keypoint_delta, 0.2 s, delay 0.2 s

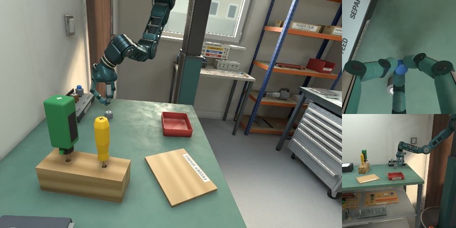R -236 347 734, 0 100 0, 100 0 10, 11, tips 0 -11 150, 14 8 152, -13 7 152. Base. Camera 393, 6 45 89, 99 -13 0

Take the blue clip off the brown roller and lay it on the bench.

R503530501493501498508501499t500522486i469482475m532482474 B500500500
